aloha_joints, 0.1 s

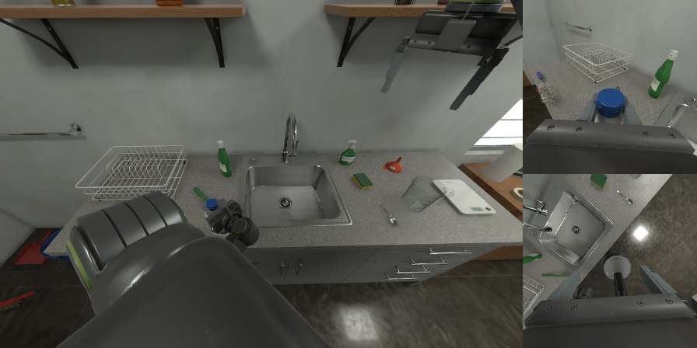R joints 122 -7 3 28 -115 33, 595 82 1515, 0 0 -100, 0 -100 0, 110. L joints -20 3 125 -69 -91 75, 263 465 1098, 0 96 -29, 100 0 0, 39. Torso joints 939. Camera 112 57 1653, 51 49 -71, 69 -72 0
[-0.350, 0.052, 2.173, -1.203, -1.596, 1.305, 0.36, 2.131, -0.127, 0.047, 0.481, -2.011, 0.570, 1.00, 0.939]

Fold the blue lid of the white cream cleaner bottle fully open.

[-0.326, 0.127, 2.245, -0.997, -1.728, 1.256, 0.26, 2.096, -0.129, 0.120, 0.477, -2.046, 0.591, 1.00, 0.938]
